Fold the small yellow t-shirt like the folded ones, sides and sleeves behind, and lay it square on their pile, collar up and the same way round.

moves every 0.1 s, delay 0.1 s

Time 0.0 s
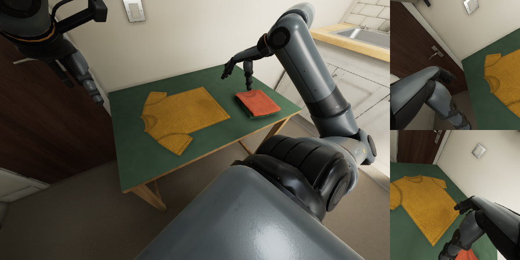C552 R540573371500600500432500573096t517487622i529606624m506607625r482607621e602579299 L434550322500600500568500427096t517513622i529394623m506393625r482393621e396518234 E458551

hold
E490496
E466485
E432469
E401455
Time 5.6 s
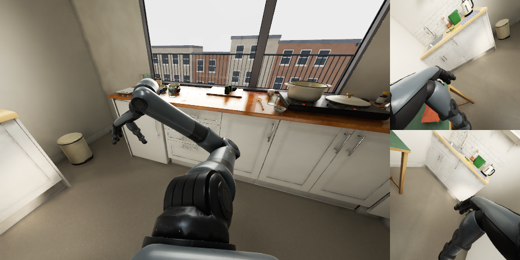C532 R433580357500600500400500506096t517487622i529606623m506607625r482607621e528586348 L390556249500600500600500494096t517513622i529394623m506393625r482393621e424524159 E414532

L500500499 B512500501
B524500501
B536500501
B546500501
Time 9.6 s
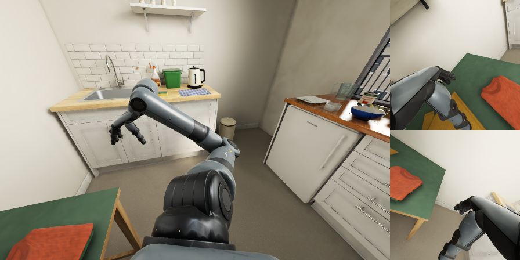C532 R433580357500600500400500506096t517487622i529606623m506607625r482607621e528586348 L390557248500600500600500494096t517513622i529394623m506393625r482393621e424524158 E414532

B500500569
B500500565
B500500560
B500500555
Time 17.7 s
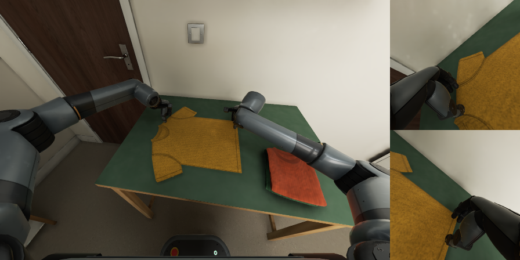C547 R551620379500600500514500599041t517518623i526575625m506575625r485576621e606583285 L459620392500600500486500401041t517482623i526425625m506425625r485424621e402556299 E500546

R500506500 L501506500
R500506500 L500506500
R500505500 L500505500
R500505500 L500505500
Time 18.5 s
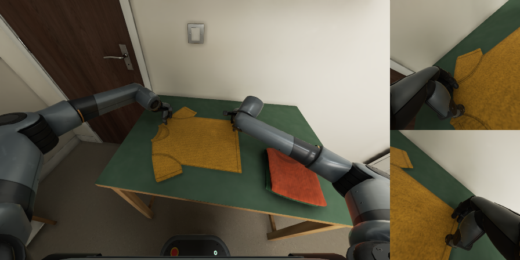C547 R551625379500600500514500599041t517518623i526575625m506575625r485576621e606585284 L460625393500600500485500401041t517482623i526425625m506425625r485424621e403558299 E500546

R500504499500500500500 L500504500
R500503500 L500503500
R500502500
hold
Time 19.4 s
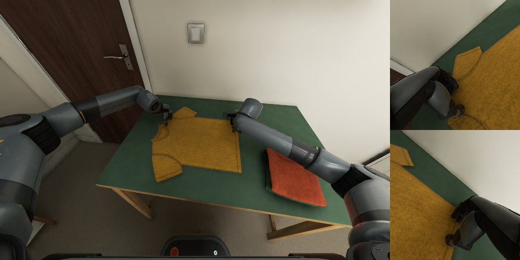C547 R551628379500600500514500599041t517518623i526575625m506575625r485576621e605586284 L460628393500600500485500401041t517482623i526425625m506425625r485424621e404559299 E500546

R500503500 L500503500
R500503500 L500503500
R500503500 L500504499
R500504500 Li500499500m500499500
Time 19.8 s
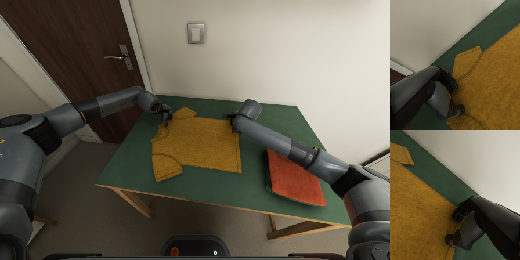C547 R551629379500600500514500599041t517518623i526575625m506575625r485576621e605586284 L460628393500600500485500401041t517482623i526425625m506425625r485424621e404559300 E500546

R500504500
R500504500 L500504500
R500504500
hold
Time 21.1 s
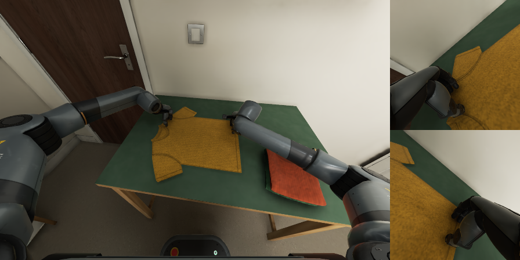C547 R551630379500600500514500599039t517519624i526575625m506574624r485574621e605587284 L460628393501600500486500401039t517481624i526426625m506426624r485425621e404559300 E500546

Ri500495500m500495500r500495500 L500505500500500501500i499506500m500505500r500505500
R501505501t500502499i500495500m500495500r500495500 Lt500495500m500505500r500505500
R501504501i500495500m500495500r500495500 Li500505500m500505500r500505500
Ri500495500m500495500r500494500 Lt500496500i499507499m500505500r500505500
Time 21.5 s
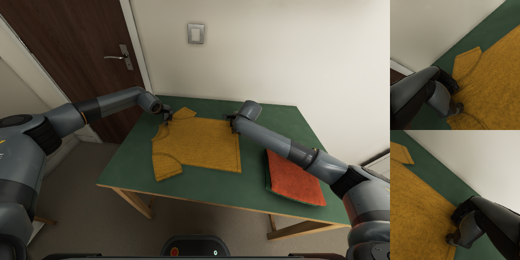C547 R551630379500600500514500599034t517520624i526570625m506569624r486568621e605587284 L460628393500600501486501401030t517477624i526429625m506432625r485431621e404559300 E500546

Rt500501500i499494500m500495500r500494500 Lt500495500i499507499m500505500r500505500
R501505500i499494500m500495500r501494500 Lt500494500i499507500m500505500r500505500
Ri499493499m500495500r501494500 Li499505500m500505500r500505500
Ri499492499m500495500r501494500 Lt500493500i499506500m500505500r500505500
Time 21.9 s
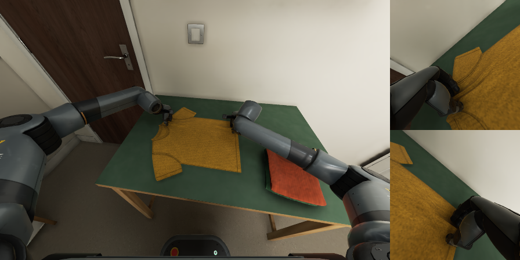C547 R551629380500600501514499599029t517520624i525567625m506563625r486561621e605587284 L460628393500600501486501401022t516474624i525435625m506437625r486437621e404559300 E500546

Ri499493499m500495500r501494500 Lt500493499i499508499m500505500r500505500
Ri499494500m500495500r501494500 Lt500493499i499508499m500505500r500506500
Ri499494500m500495500r501494500 Lt501493499i499508499m500506500r500506500
Ri499494500m500495500r501494499 Li499507500m500506500r501506500
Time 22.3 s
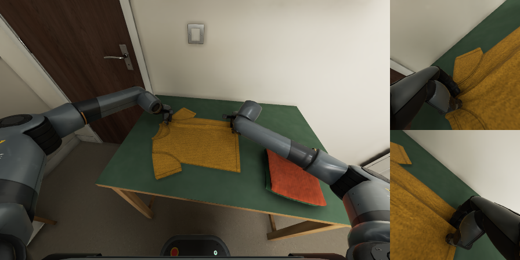C547 R551629380500600501514500599022t517520624i525560625m506557625r487552622e605587284 L460628393500600501486501401009t516468624i525441625m506444625r487445621e404559300 E500546

Ri500496499m500494500r500495499 Lt500494500m500506500r501506500
Ri500498499m500494500 L499505499i500501499m500506499r501506500
R500505499m500494500 Lt500494500m500506499
Rt500508499i500496499m500499499 Lt500492499
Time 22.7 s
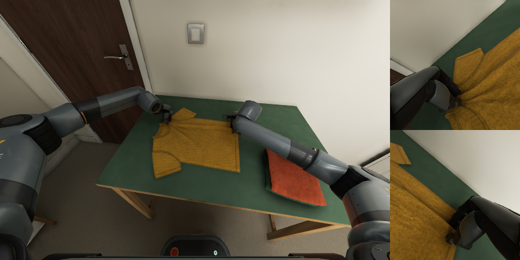C547 R551629380500600501514499599018t517520624i524558625m506551625r487548621e605587284 L460628393500600501486501401003t516465624i524444625m506448626r487451622e404559300 E500546

Rt501519497i499490497m500497498 Lt501490497i499507498m500504498
Rt502529492i499484494m500495496 Lt502480492i499513496m500507496
Rt503530490i499484493m500493496 L499505499t504470487i498519493m500511494
Ri499488495m500493497 Lt504469486i499518493
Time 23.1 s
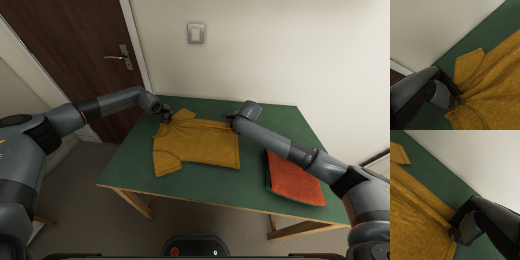C547 R551630379500600500514500599000t517534622i524549623m506548623r487547621e605587284 L460628393500600501485501401000t516463624i524446625m506448626r487453621e404559300 E500546

R501504500t503522492i499488495
Rt503523492i499487495m500492497 Lm500511494
Rt503524491i499486494m500491496 L499505500
Ri499485494
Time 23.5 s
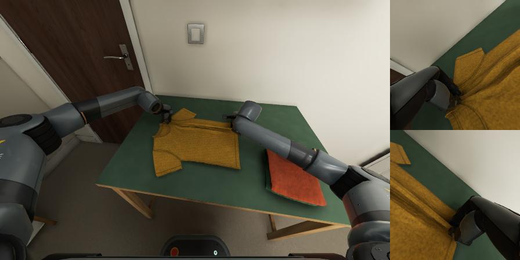C547 R551630379500600500514500599000t517534622i524549624m506548624r487547621e605587284 L460628393500600501486501401000t516462624i524447625m506448626r487453621e404559300 E500546

Rt503525490i499484494
hold
Rt504527490i499484493
Rt504528489
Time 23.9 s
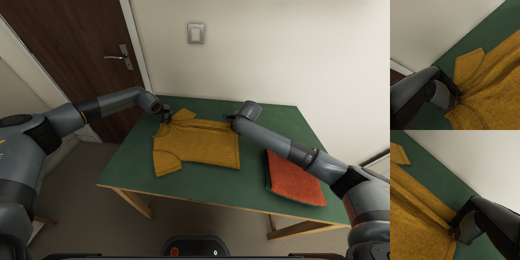C547 R551630380500600500514500599000t516534623i524548624m506548624r487547621e605587284 L460628393500600501486501401000t516462624i524447625m506448625r487453621e404559300 E500546

hold
Ri499484492
L499506500
hold
L499505500
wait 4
R500504500
hold
hold
R501505500
hold
hold
hold
R500501500 L499501499
R500496500 L498497499
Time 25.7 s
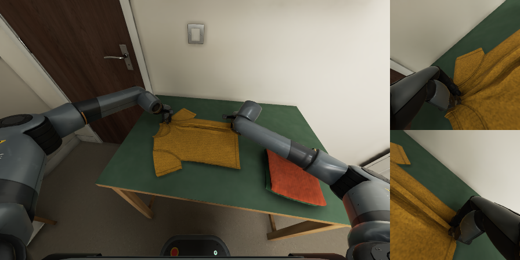C547 R551630379500600500514500599000t516534623i524548624m506548624r487547621e605587284 L460628393500600501486501401000t516462624i524447625m506448625r487453621e404559300 E500546

R501492500 L499493499
R501488499 L499488499
R500486498 L499486498
R499486498 L499486498
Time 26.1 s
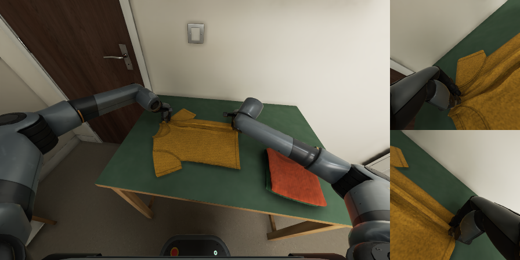C547 R551625379500600500514500599000t516534623i524548624m506548624r487547621e606585284 L459624392500600500486500401000t516462624i524447625m506448625r487453621e403557299 E500546

R500485498 L499486498499500500500
R500484498 L499484497
R500483497 L499483496
R500482497 L499482496
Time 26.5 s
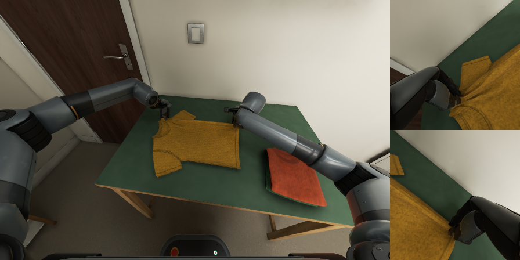C547 R551619378500600500514500599000t516534623i524548624m506548624r487547621e606584284 L459618391500600500485499401000t516462624i524447625m506448625r487453621e401555298 E500546

R499481496 L499482496
R499482495e503490502 L499482495
R500482494 L499481494
R500480493 L498480493
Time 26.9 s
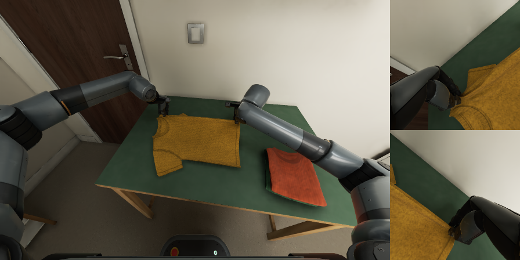C547 R551612376500600500514500599000t516534623i524548624m506548624r487547621e607581285 L459610389500600500485500401000t516462624i524447625m506448625r487453621e400551296 E500546

R499480492 L498480492
R498480491 L498481492
R499481491499500500500 L498481492
R500481490 L498481491
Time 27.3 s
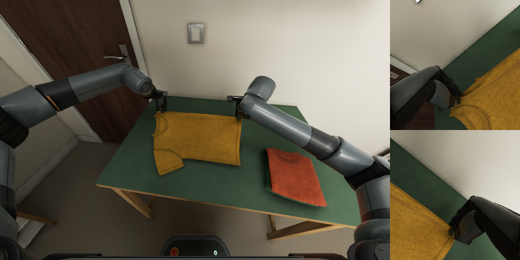C547 R551603372500600500514500599000t516534623i524548624m506548624r487547621e609578285 L458602386500600500485500401000t516462624i524447625m506448625r487453621e397548294 E500546

R499482490 L499482490
R498482490 L498482490
R498484490 L498483490
R499484489 L498484490
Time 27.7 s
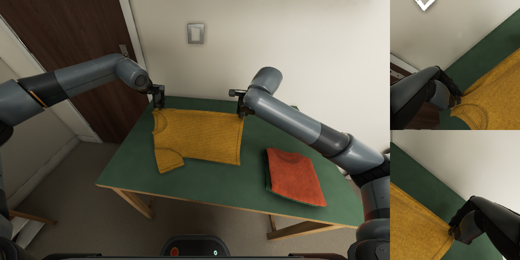C547 R550594368500600499514501599000t516534623i524548624m506548624r487547621e610575284 L457593381500600500485500401000t516462624i524447625m506448625r487453621e394543290 E500546

R498485489 L498486489
R498485489 L498486488
R498486489 L499486489
R498488488 L498487489
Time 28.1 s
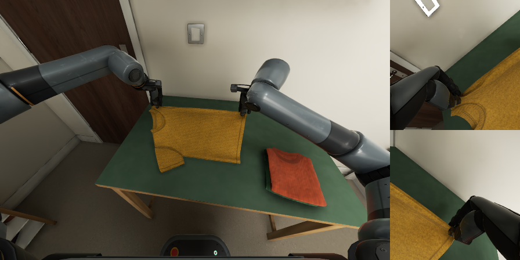C547 R549589363500600499514501599000t516534623i524548624m506548624r487547621e611573284 L457588376500600500485500401000t516462624i524447625m506448625r487453621e392541288 E500546

R499489489 L498489489
R499490490 L498490490
R499491490 L499490491
R499491491 L499491491
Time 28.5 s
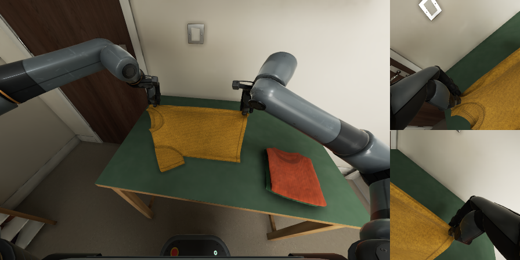C547 R549584359500600499514501599000t516534623i524548624m506548624r487547621e612572283 L456583372500600500485500401000t516462624i524447625m506448625r487453621e390539285 E500546

R499493492 L499493491
R499493493 L498494493
R499496495e502495499 L499496496
hold
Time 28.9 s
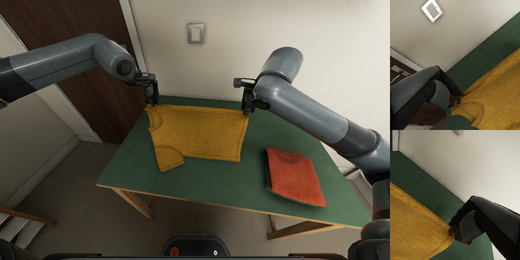C547 R548581356500600499514501599000t516534623i524548624m506548624r487547621e613571283 L456580369500600500485500401000t516462624i524447625m506448625r487453621e388537282 E500546

L500500500
hold
hold
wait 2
L499500500
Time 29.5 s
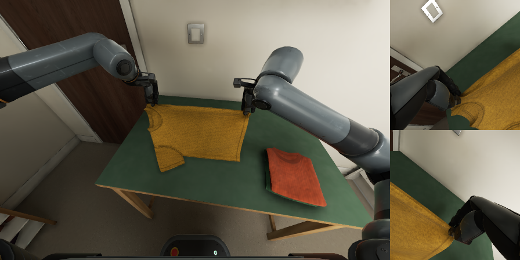C547 R548581355500600499514501599000t516534623i524548624m506548624r487547621e613570283 L456580368500600499485499401000t516462624i524447625m506448625r487453621e388537282 E500546

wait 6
R500503498 L499502497
R500505496 L499505495
R500507495 L499507495
R499508495 L499508495
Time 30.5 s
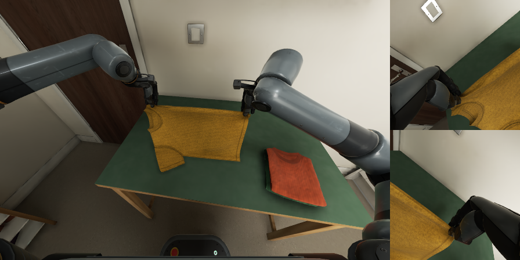C547 R548582354500600499514501599000t516534623i524548624m506548624r487547621e614570282 L455581367500600499485499401000t516462624i524447625m506448625r487453621e388537281 E500546

R499509495 L499508495
R500508495501500500500 L499508495
R500509495 L500509495
R500509496 L500509496
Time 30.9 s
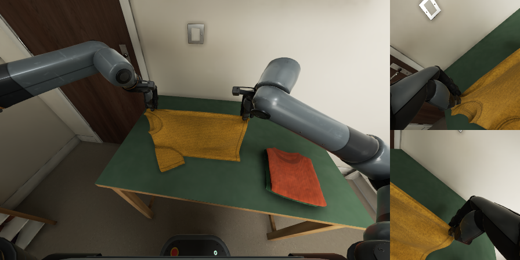C547 R548586352500600500514500599000t516534623i524548624m506548624r487547621e615572280 L455585365500600499485499401000t516462624i524447625m506448625r487453621e386538280 E500546

R500510498 L500510498
R500510499 L500510499
R500510500 L500509501
R501510502499500500500 L500509502
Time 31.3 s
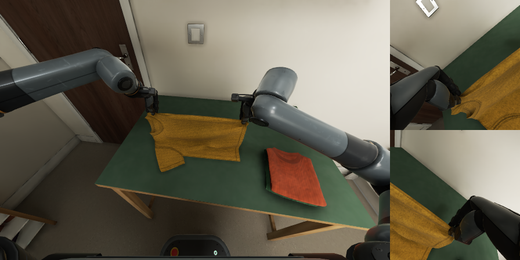C547 R548590351500600500514500599000t516534623i524548624m506548624r487547621e615573278 L455589364500600499485499401000t516462624i524447625m506448625r487453621e386539279 E500546

R501510504 L500510504499500500500
R501510506499500500500 L501511506
R501510507498500500500 L501511507499500500500
R501510508 L501510508499499500500
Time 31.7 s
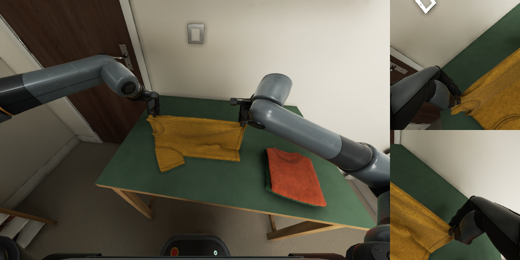C547 R548595353500600499514501599000t516534623i524548624m506548624r487547621e615575278 L455593366500600498485498401000t516462624i524447625m506448625r487453621e387541281 E500546

R501510510499500500500 L502510509499500500500
R502510511499500500500 L501510511499500501500
R502511512499500501500 L502510512498500501500
R503511513499500501500 L502510513e508501510
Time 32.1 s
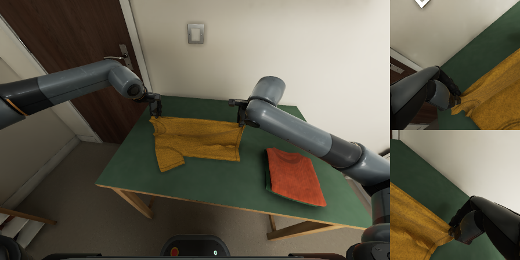C547 R548599357500600496514504599000t516534623i524548624m506548624r487547621e613576279 L456598370499600496486496401000t516462624i524447625m506448625r487453621e389543285 E500546

R503510513499500500500 L502511514499500500500e508503510
R503510513499500500500 L502510514499500500500
R502510514499500500500 L501511514499500500500
R502511514499500500500 L502510514499500500500
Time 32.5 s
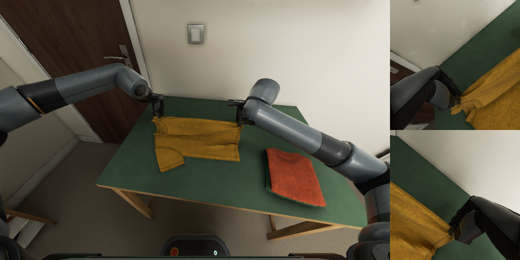C547 R549604363499600494514506599000t516534623i524548624m506548624r487547621e612578281 L457603376499600494486494401000t516462624i524447625m506448625r487453621e393546290 E500546

R502510514499500500500 L502511513499500500500
R502510513498500500500 L502511512499500500500
R502510512 L502511512499500501500
R502511511499500501500 L502510511499500501500
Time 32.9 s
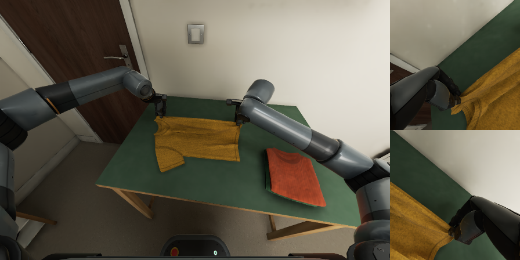C547 R550609369499600492514508599000t516534623i524548624m506548624r487547621e609579284 L457608382499600492486492401000t516462624i524447625m506448625r487453621e397549294 E500546

R502510511499500501500 L502510511499500500500
R503510510498500500500 L501510510498500500500
R502510510 L501510510
R501510510499500500500 L501510510499500500500
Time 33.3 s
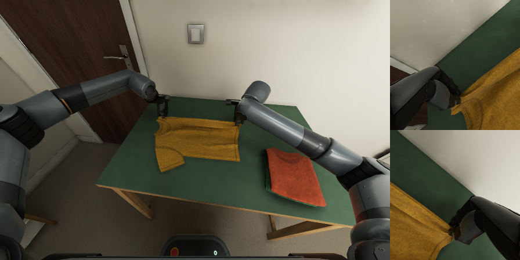C547 R551613374499599489514511598000t516534623i524548624m506548624r487547621e606581286 L458612387499599489486489402000t516462624i524447625m506448625r487453621e401552298 E500546

R502509509499500500500 L501510510499500500500
R502509509498500501500 L502509510499500501500
R502509510 L502508509499500501500
R502508510499500500500 L501508509499500500500
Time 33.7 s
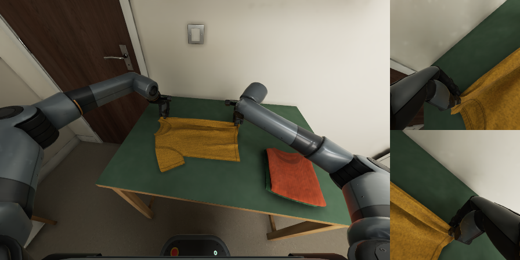C547 R551618378498599487514513598000t516534623i524548624m506548624r487547621e604582288 L459617391498599487486487402000t516462624i524448625m506448625r487453621e405555301 E500546

R502508509499500500500 L501508509498500500500
R501508509499500500500 L502508510
R502507509499500500500 L502507510499500500500
R502507509499500500500 L501507509
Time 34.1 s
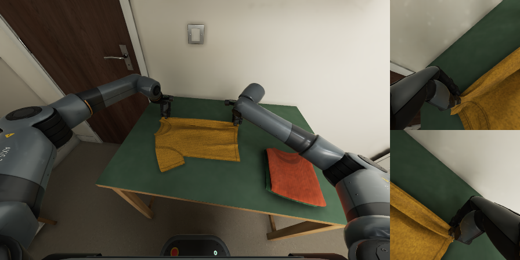C547 R552622382498599485514515598000t516534623i524548624m506548624r487547621e601582290 L459620395498599485486484402000t516462624i524448625m506448625r487453621e410557304 E500546

R501506508499500500500 L501506508499500501500
R501506508499500500500 L501506508
R502506508 L501506508
R502505508 L501506508
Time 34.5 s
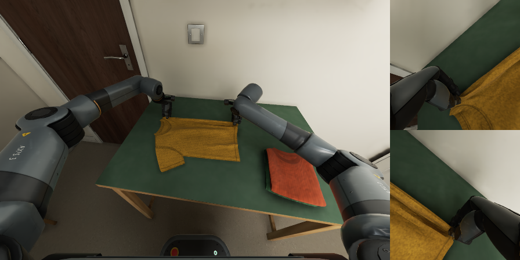C547 R553625386498599483514517597000t516534623i524548624m506548624r487547621e598583293 L460623399497598483486483403000t516462624i524448625m506448625r487453621e417560307 E500546

R502504507 L501504508
R501504507 L501504507
R501504507 L501504506
R501503506 L500503506
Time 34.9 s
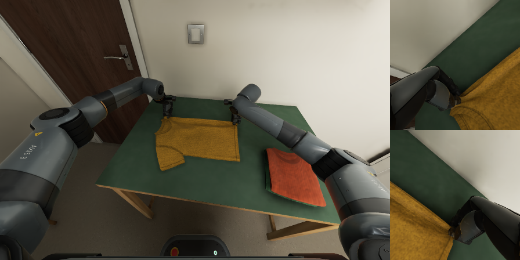C547 R553627389498599483514517597000t516534623i524548624m506548624r487547621e596583294 L460625402497599483486483403000t516462624i524448625m506448625r487453621e420561308 E500546

R501502503 L500502504
R501500501
L500500500500500500500
hold
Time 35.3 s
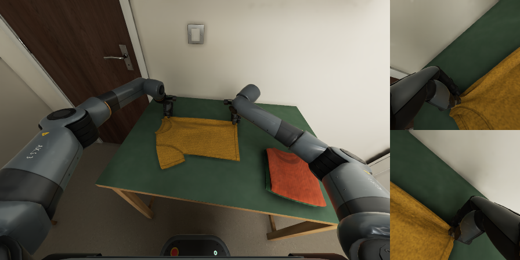C547 R553628391498599483514517598000t516534623i524548624m506548624r487547621e595583295 L460626404497599483486483402000t516462624i524448625m506448625r487453621e422562309 E500546

R500500500
Rt503526489i499484492 Lm500511495
R500500501t502517494i499493497m500500498r499507501 L500499500t503482492i499507496m500503497r499493501
R500500501501500500500t501498500i501512501m500514501r499517502 L500499501501500500500t501503498i501487501m500488499r498482501
R500499502t500484501i502522501m500524501r498527502 L500499502t501518500i502480500m500475501r498476500
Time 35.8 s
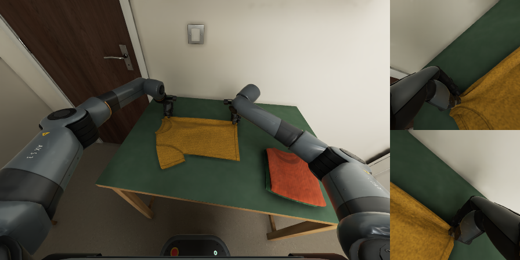C547 R553627391498599483514517598000t516535623i524549625m506550624r487551621e595583295 L461626404497599483486483402000t516461623i524447625m506447625r487449622e422562309 E500546

R501499503501500500500t500481501i502525500m500521500r498518500 L501500503502500500500t501523501i502483500m500479500r498483499
R500499503502500500500 L502499503502500499500t500519501i501486499r499493499
R500500503502500500500t500494500m500507500r500505498 L501499503502500499500t500508500i501493500r499494499
R500500503502500500500t500499500m500504500 L501499503i500497500
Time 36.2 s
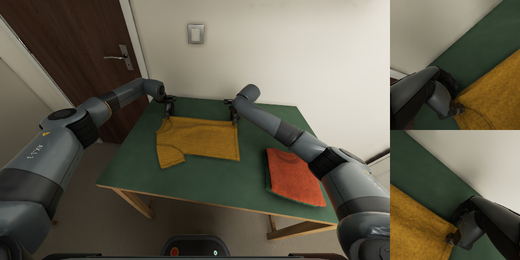C547 R553627392498599486514514598039t517518624i526574625m506572624r485572622e595583295 L461626405498599486486485402040t517482624i526426625m506425625r485429621e422562309 E500546

R500499503502500499500 L501500503502500500500
R500500502r500501500 L501499503t500499500r500498500
R500499502502500500500 L500499502502500500500
R500499502 L501499502
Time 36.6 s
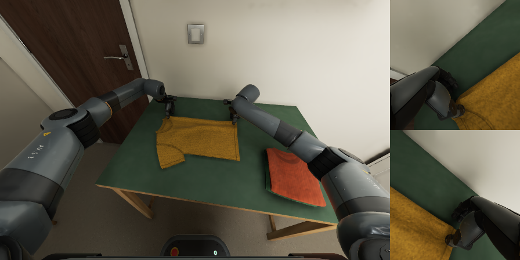C547 R554627394498599489514512598041t517518624i526576625m506575624r485576621e594583295 L461626407498599489486488402041t517482623i526425625m506424625r485425621e423562309 E500546

R500500502501500500500 L500500501501500499500
hold
hold
hold
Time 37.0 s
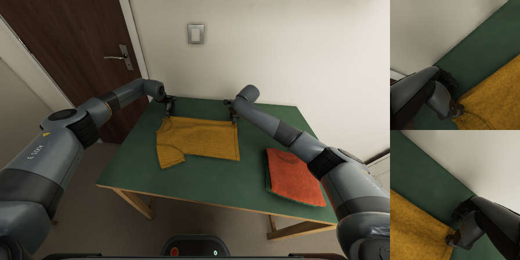C547 R554627395498599489514511598041t517518624i526576625m506575624r485576621e594583295 L461626407499599489486489402041t517482623i526425625m506424625r485424621e422562309 E500546

hold
R500494499501500500500 L500494500501500500500
R500488499502500500500 L500488500502500500500
R500484499502500499500e506493499 L500484499503500500500
R500483498503500499500 L500484498503500500500
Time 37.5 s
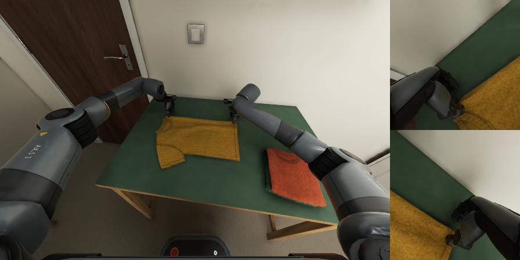C547 R553625394498600491514509599041t517518624i526576625m506575624r485576621e595583295 L461623407499600491486491401041t517482623i526425625m506424625r485424621e421561308 E500546

R500483498503500499500 L500484498503500500500
R499484497503500500500 L500483497503500500500
R499484495503500500500 L500484495
R499485491 L499485493502500500500
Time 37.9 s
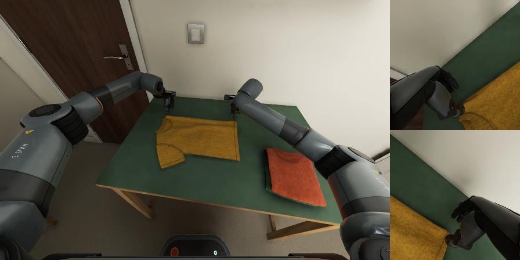C547 R553617394499600495514505599041t517518624i526576625m506575624r485576621e598580294 L461616407499600496486496401041t517482623i526425625m506424625r485424621e417557307 E500546

R498486486501500499500 L498486487502500500500
R497487481502500499500 L497486480501500499500
R496488475 L496488474501500499500
R496489471501500500500 L495490471
